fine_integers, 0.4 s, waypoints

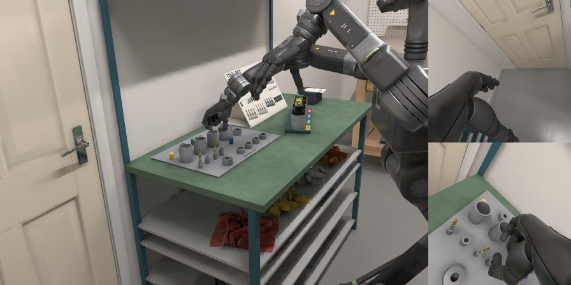R 638 -227 128, -1 0 -100, 93 -36 0, 13, tips 18 27 106, 18 67 107, 6 43 74, -10 40 66, -22 39 60. L 408 293 422, 0 0 -100, -97 -25 0, 96, tips 15 12 123, 21 -106 124, 4 -106 125, -13 -107 122, -28 -104 102. Base. Camera 437 1245 668, 13 -92 -37, -99 -12 -5
63801,-22655,12791,-25930,-17732,102,1278,1766,2722,10619,1759,6680,10748,598,4322,7397,-963,4015,6600,-2150,3865,5964,40769,29304,42157,-24790,19259,23,9600,1505,1199,12309,2110,-10567,12423,397,-10620,12530,-1255,-10690,12154,-2815,-10437,10222,0,0,0

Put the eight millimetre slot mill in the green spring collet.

69797,-14214,10399,-24606,-19577,-4,1278,1762,2730,10612,1759,6674,10741,570,4330,7340,-969,4036,6536,-2134,3867,5969,40752,29422,42142,-24796,19264,18,9600,1502,1198,12309,2111,-10564,12424,396,-10618,12530,-1256,-10691,12154,-2815,-10435,10223,-3,-3,0
